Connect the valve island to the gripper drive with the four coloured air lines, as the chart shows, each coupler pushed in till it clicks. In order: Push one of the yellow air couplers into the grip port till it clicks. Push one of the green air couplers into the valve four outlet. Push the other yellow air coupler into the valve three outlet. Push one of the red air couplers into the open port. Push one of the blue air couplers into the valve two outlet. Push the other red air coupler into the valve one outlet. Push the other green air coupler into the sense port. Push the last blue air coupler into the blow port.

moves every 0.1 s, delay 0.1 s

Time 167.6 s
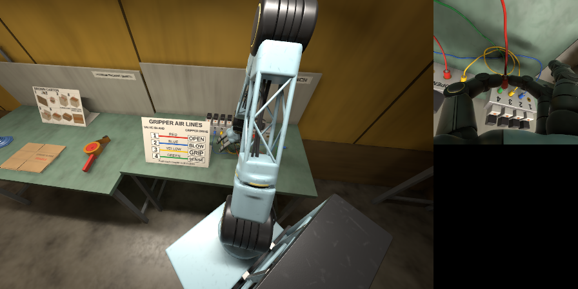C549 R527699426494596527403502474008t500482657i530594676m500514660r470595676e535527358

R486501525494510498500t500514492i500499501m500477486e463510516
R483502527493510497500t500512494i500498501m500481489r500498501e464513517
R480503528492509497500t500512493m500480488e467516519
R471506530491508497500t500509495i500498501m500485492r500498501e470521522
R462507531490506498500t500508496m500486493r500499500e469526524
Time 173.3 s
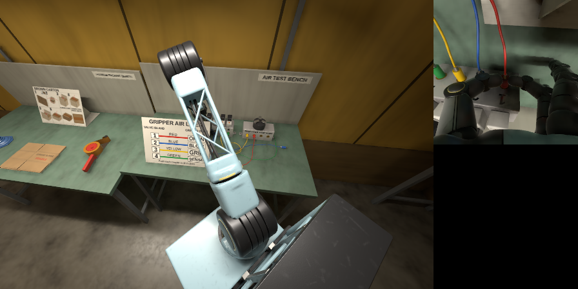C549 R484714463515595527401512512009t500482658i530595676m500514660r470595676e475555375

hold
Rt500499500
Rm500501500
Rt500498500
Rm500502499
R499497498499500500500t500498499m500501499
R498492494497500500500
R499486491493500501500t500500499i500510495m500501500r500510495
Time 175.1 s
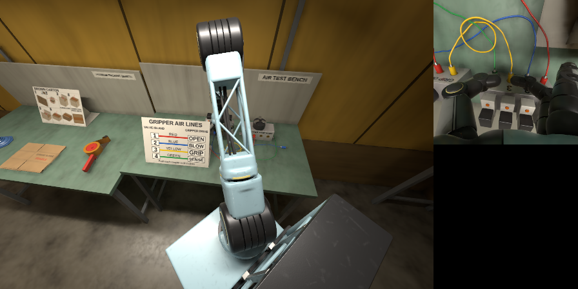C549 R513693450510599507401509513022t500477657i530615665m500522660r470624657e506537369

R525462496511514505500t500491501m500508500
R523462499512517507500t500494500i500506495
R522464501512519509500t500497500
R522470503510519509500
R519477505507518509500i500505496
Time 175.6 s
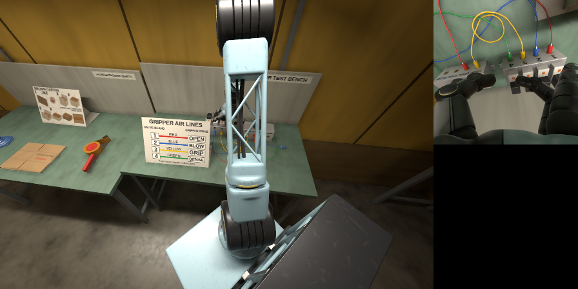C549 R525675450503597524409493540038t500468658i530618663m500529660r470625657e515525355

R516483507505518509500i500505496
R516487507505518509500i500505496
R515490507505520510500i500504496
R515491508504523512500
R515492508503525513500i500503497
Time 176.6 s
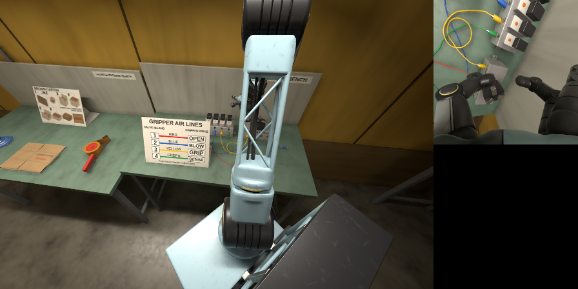C549 R542664459491590542487458590038t500468658i530625657m500529660r470625657e529521348

R514498507500525514500e508502503
R515498507500525514500e507503504
R516498507500525514500e505503505
R517498507499525514500
R517499508498524514500
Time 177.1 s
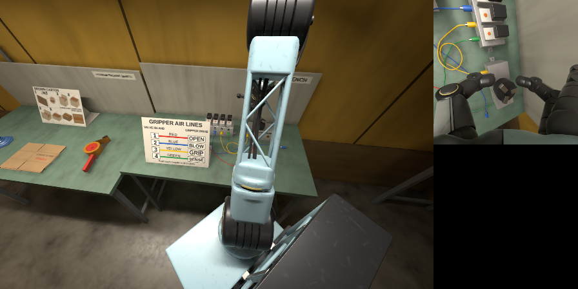C549 R550663462488588545536461585038t500468658i530625657m500529660r470625657e532522350

R518499508497524514500
R518499507497525513500
R518500506497525513500
R517500506496525513500
R518500506496525513500
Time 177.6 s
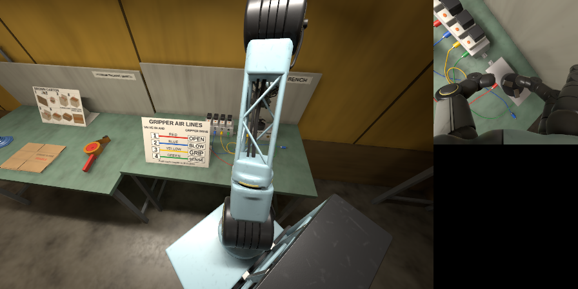C549 R560663467487588545582484555038t500468658i530625657m500529660r470625657e531526356

R517501505496525513500
R518501504495525513500
R518502504495525513500
R518503504495525513500
R519503504495525512500
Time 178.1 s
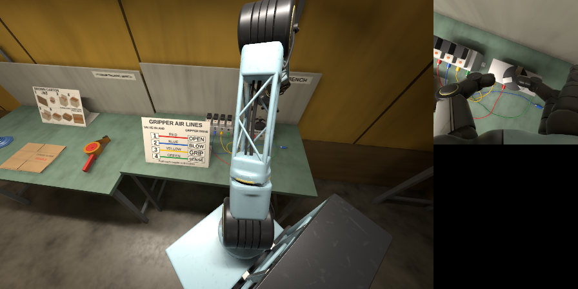C549 R569664469487589543599508515038t500468658i530625657m500529660r470625657e530529361

R519503504495525512500
R519505503494525512500
R521506503494525512500
R523507504493525512500
R525509504493525511500
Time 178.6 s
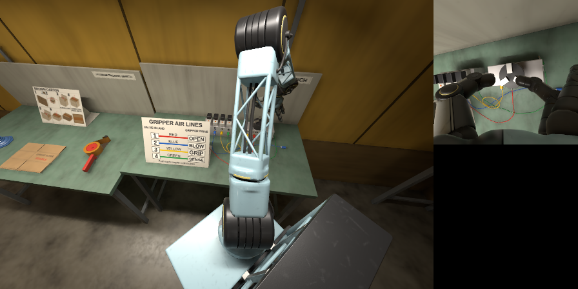C549 R580666471486591539589529466038t500468658i530625657m500529660r470625657e530535369

R526512504491525510500
R527513504489524510500e503529527
R526515504486522510500
R524516504484521509500
R524517504483521508500
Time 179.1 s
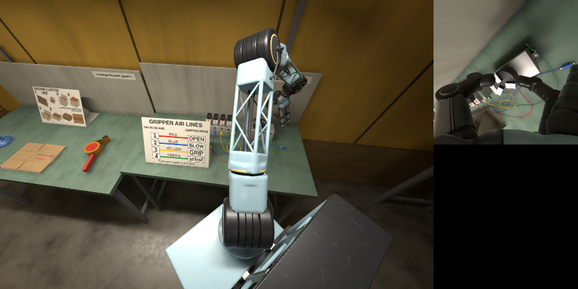C549 R595674473483596523554529421038t500468658i530625657m500529660r470625657e533554385

R523518503482520507500
R521519503482517506500
R517519503483514504500
R515519501486511503500
R512520500489509502500
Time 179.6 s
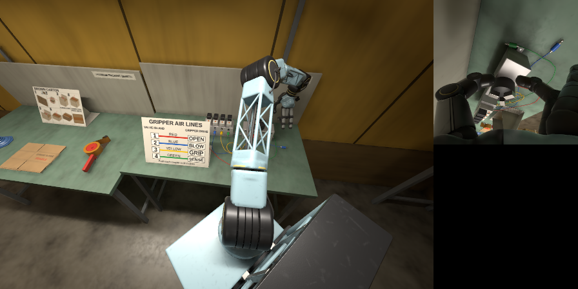C549 R605683474478598499527505404038t500468658i530625657m500529660r470625657e542573396

R510525500492507502500
R509533498495504501500
R504542496
R498547494500500500500e498523508
R494544495500500500500e496521507
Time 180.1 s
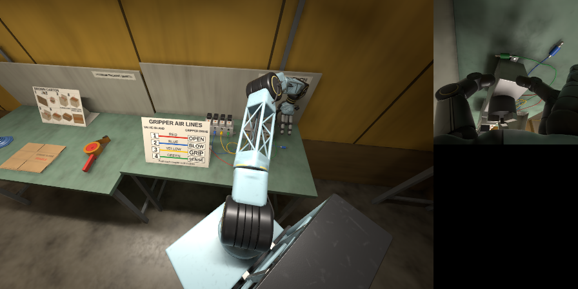C549 R609704472475596490518495402038t500468658i530625657m500529660r470625657e549593403

R495537497
R499525499
R500516499
R500508501
hold
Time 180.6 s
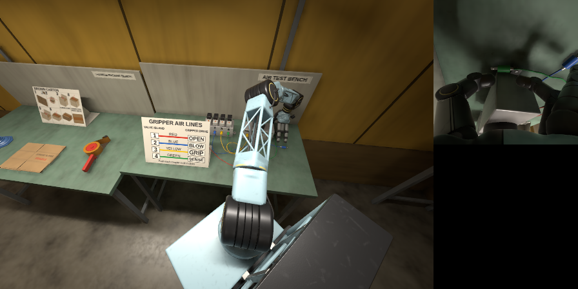C549 R608716471475596490518495402038t500468658i530625657m500529660r470625657e550599404

hold
hold
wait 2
R500502500
R500505500500501500500
R500506500
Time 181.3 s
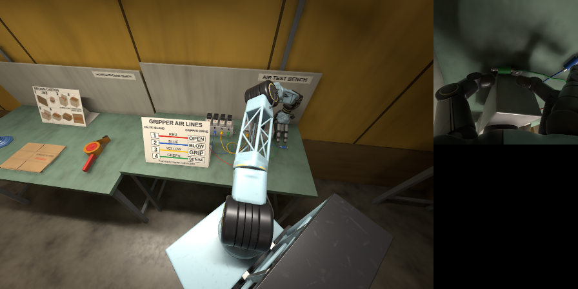C549 R608717471476596490518495402038t500468658i530625657m500529660r470625657e550600405

R500505500500501500500
R500504500
R500504500
R500504500
R500503500
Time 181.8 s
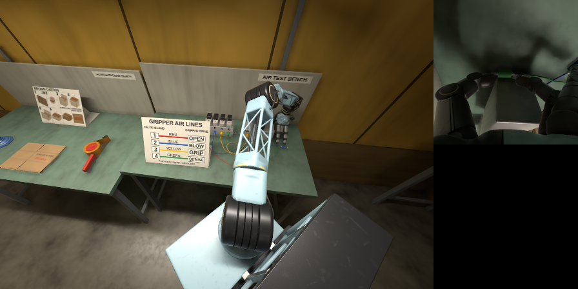C549 R608720471475596491517495402038t500468658i530625657m500529660r470625657e551602405

R500503500
R499504500
R499504500
R500500500
hold
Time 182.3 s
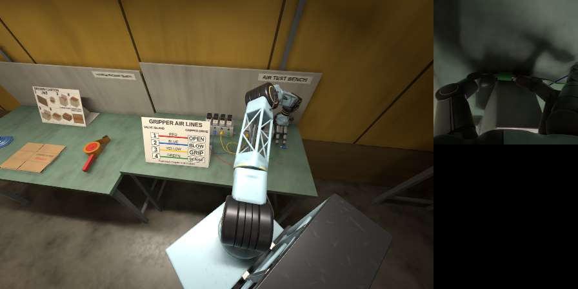C549 R608721472475596491517495402038t500468658i530625657m500530660r470625657e551603405

hold
hold
hold
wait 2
Rt500504500m500496500
Rt500505500m500495500
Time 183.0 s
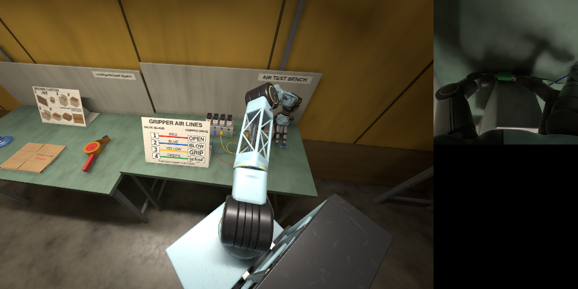C549 R608721472475596491517495402038t500468658i530625657m500530660r470625657e551603405

Rm500495500
Rt500503500m500495500
Rt500503500m500500499
hold
Rt500498500m500498499
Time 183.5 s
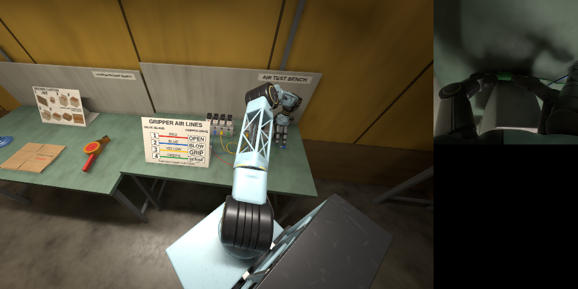C549 R608721472475596491517495402029t500473658i530625657m500526660r470625657e551603405

Rt500500499i500498502m500495498r500498502
Rt500501499i500494505m500493498r500494505
Ri500493506m500493498r500493506
Rt500503499i500492506m500493498r500492506
Ri500492506m500492497r500492506
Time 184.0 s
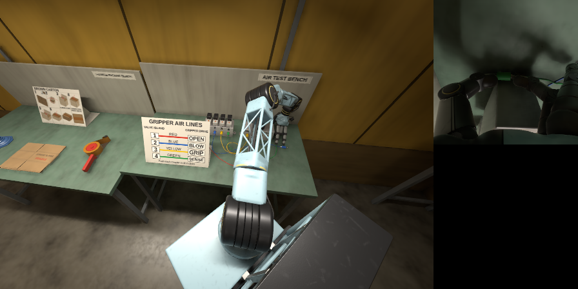C549 R608721472475596491517495402028t500473657i530619662m500524660r470619662e551603405

Rt500504499i500492506m500491497r500492506
Ri500492505m500491496r500492505
Ri500492505r500492505
R501499499i500492505r500492505
R502497499i500492505r500492505
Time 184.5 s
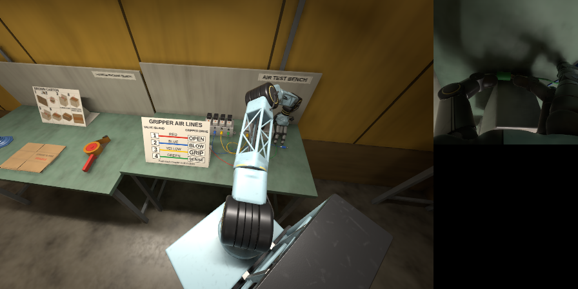C549 R608721471475596491517495402028t500473658i530606671m500524660r470606671e551603405

R508496499i500492504r500492504
R516495499
R524497498
R530499498t500505498i500496502r500496501
R530501498
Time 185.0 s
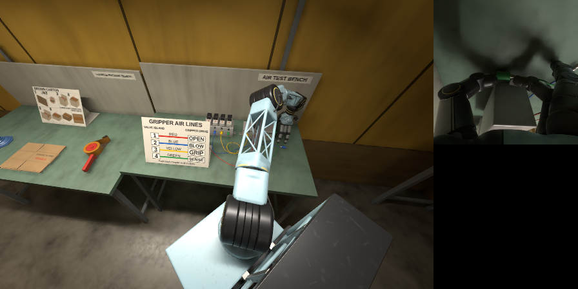C549 R618720471476596490517495402028t500472658i530597675m500524660r470597675e559606404

R526501498
R518502499
R511504499
Rt500504498i500503498m500493497r500504499
R502503500t500501499i500512493m500498498r500516492
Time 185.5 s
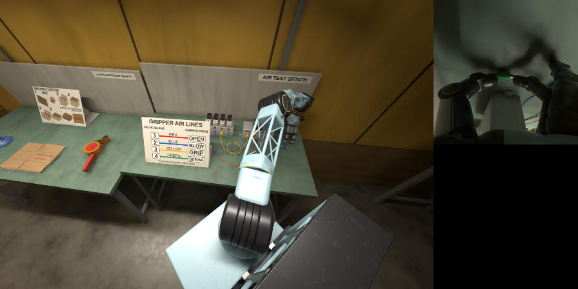C549 R627720470475596490517494402028t500472658i530596676m500524660r470595676e567611402

Rt500498500i500524485m500503500r500523486
Rt500497500i500516491m500505500r500521487
Rt500496500i500515489m500505500r500517488
Ri500510492m500503500
Rt500499500m500501500
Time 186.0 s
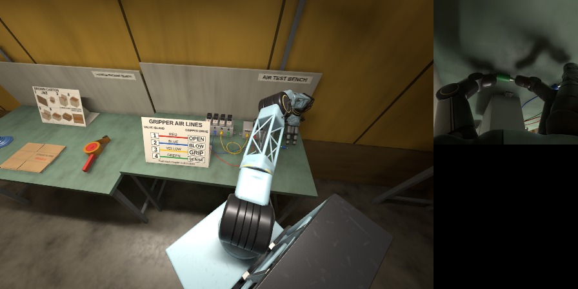C549 R627721470475596491517495402035t500470658i530619662m500528660r470623658e567611402

hold
R499497499
R500493499r500502498
R500488500
R500484500
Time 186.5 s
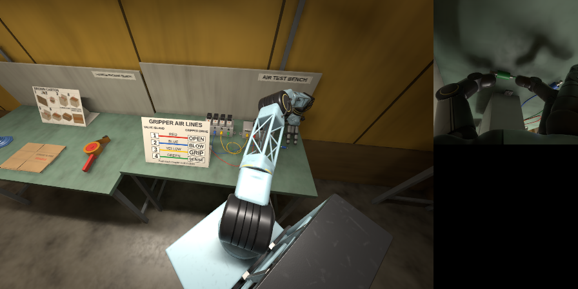C549 R627719470475596491517495402036t500469658i530625657m500529660r470623659e566610402

R500485500
R500491500
R500496500
hold
hold
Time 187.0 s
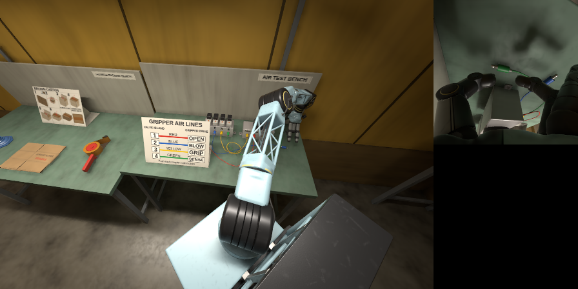C549 R627714470475596491517495402036t500469658i530625657m500529660r470623659e566607401

hold
R500499500r500502498
R499494499t500503500m500496500
R500489499t500504499i500498501m500493498r500501499
R500486500501499500500t500501500i500499500m500499500r500503498
R500485500502497500500t500501500m500498500
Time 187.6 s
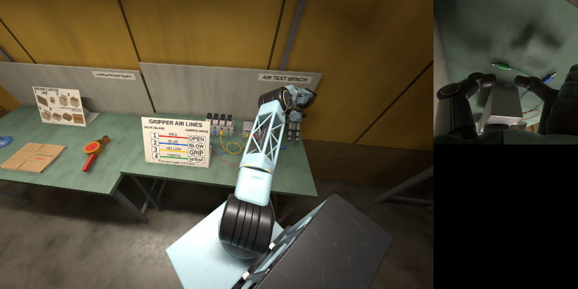C549 R627711470475597491517495402029t500472657i530623658m500524659r470622660e565604401

R500486499504495500500t500507497i500496503m500489495r500499500
R500488498506493499500t500500501i500501499m500500501r500502499
R500488498509491499500t500500501i500501499
R500487499511490499500i500502499e490473495
R500486498514487498500
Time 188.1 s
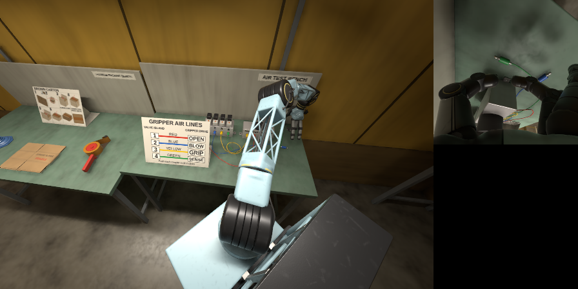C549 R627705470477597498528504404025t500474657i530623658m500522659r470624657e563595399

R500486498517484496500i500501500m500501500
R500486497520482495500
R501487497520481494500
R501489497519480493500
R500491498517480492500
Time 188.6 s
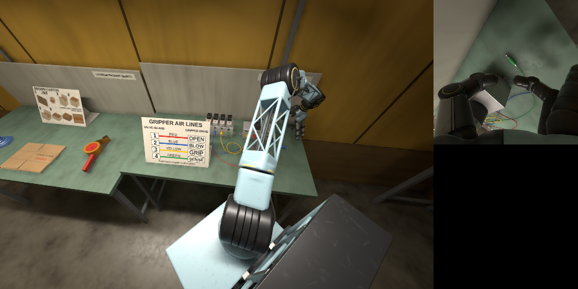C549 R627697470480595526559533426029t500473658i530625657m500525660r470624657e562572390

R500493498515479490500
R500496498513477489500
R500501498510476488500
R501505499507476487500
R500508500504476486500
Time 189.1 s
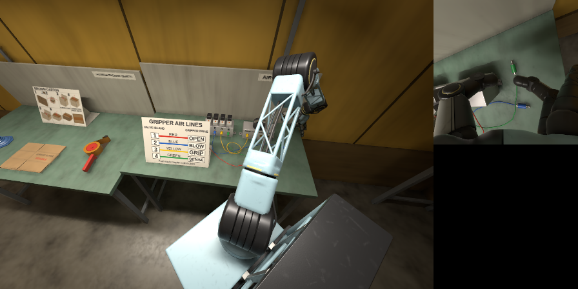C549 R627696469483590540587533463029t500473658i530625657m500525660r470624657e566564383

R500510499503477485500
R499512499502478486500e498502502
R499512500502480487500
R498512501502483489500
R500511499502486491500
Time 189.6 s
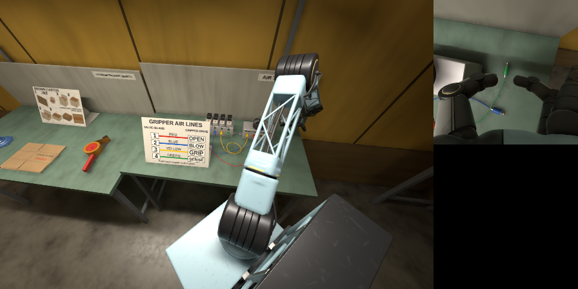C549 R627701469489591540599509506029t500473658i530625657m500525660r470624657e567564383

R500511498502489493500
R498511499502492494500
R498511500502495496500
R498513500501497498500
R498519500
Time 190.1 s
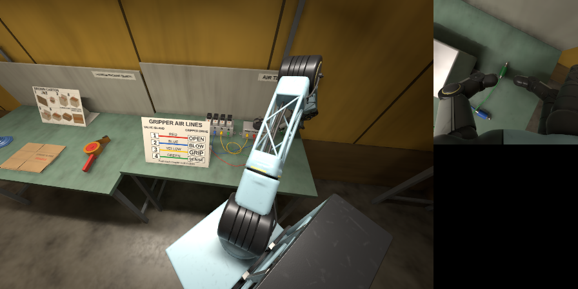C549 R627707469493591542597496526029t500473658i530625657m500525660r470624657e570565382

R498523500
R498520500
R500512500
R500505500
R500501500
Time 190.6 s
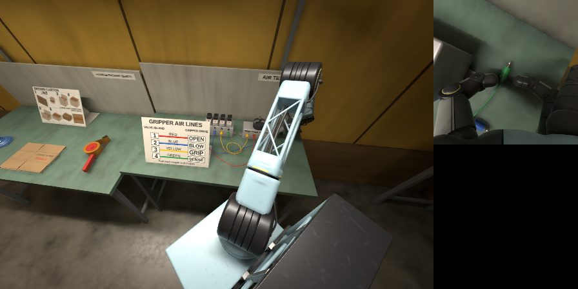C549 R626717469492591541596496527029t500473658i530625657m500525660r470624657e573571384

hold
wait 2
R499501500
R499503501
R499505502
R499505502
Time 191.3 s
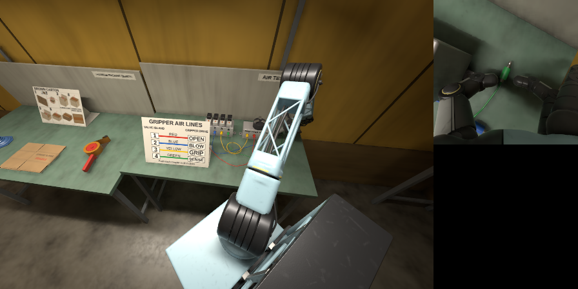C549 R626719470493591541596496527029t500473658i530625657m500525660r470624657e574572385

R499505502
R500505501
R500505500
R500505499
R499504499
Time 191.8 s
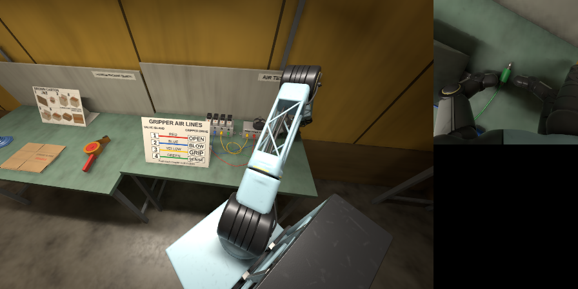C549 R626722470492591541596496527029t500473658i530625657m500525660r470624657e575574386

R499504500
R500503500
R500503500
R500504500
R500504500
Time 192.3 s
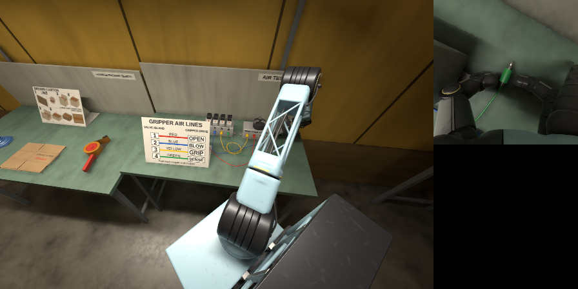C549 R625723470492591541596496527029t500473658i530625657m500525660r470624657e575575386

R500504500
R500505499
R500500500
Rt500499501
Rr500499501
hold
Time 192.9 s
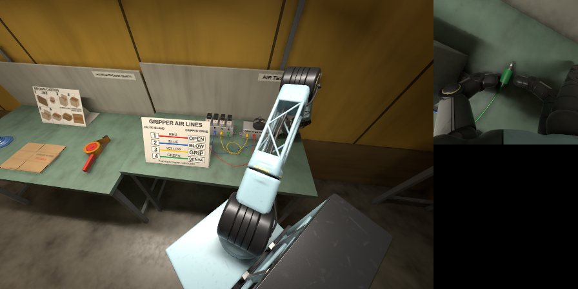C549 R625724470493591541596496527029t500473658i530625657m500525660r470625656e575575386

hold
Rr500499501
Rt500501501m500498500
R501500499t500505500m500495500
Rm500495500
Rt500504500m500495500
Rt500503500m500495500
Rt500503500m500495500
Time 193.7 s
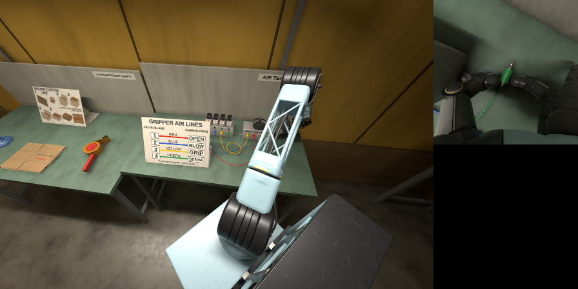C549 R626724470493591541596495527018t500478658i530625657m500518660r470625657e575575386

Rt500503500m500495500
Rt500501499m500495498
Rt500508495i500496503m500485491r500494505
Rt500514491i500493506m500476484r500493506
Rt500516490i500493506m500475483r500493506
